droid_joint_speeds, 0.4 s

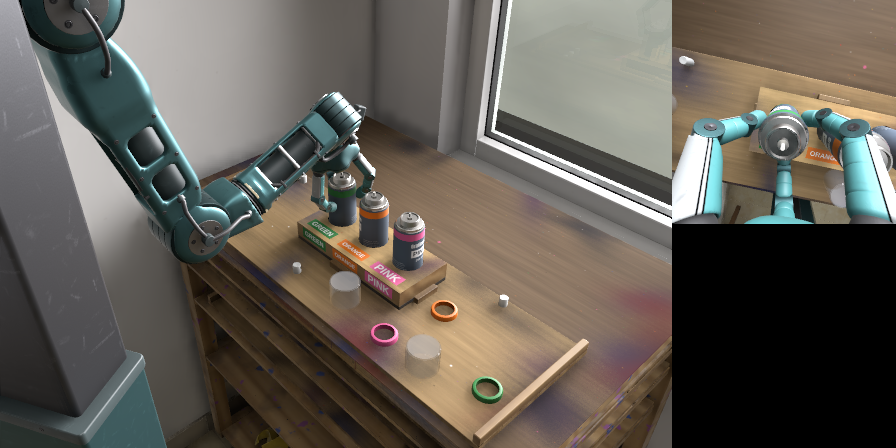R joints 32 10 103 43 -84 108, 491 -153 107, 28 -7 -96, -72 -67 -16, 47, tips 0 -32 152, 27 16 152, -28 16 152. Torso joints 754. Base. Camera -454 -481 769, 76 27 -59, 32 -95 -2

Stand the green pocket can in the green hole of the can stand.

[0.00, -0.01, -0.02, 0.00, 0.02, -0.02, 0.78, 0.000, -0.019, 0.007, 0.022, 0.013, 0.012, -0.021, 0.011, 0.012, 0.000, 0.000, 0.000, 0.000]
